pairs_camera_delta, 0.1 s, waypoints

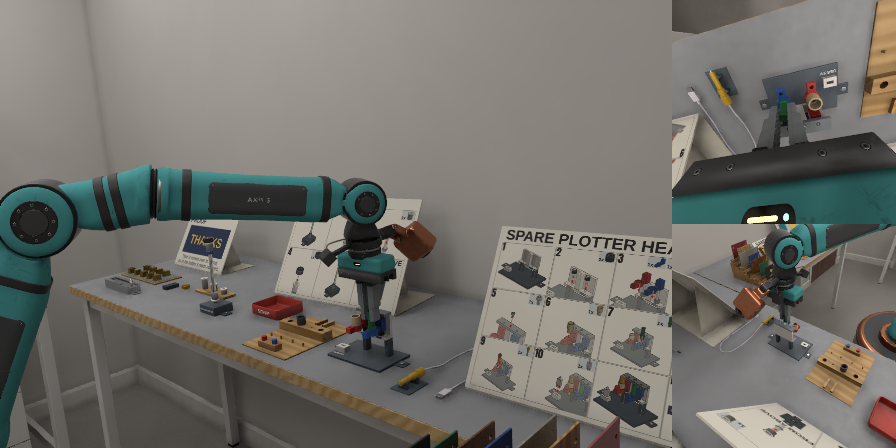R 67 175 1163, 10 98 19, -70 -7 71, 12. Camera 491, -8 -98 -18

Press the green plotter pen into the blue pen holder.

position x=-1 y=-3 z=-1 rotation rx=-0.1 ry=+0.0 rz=+0.0 grip=-12
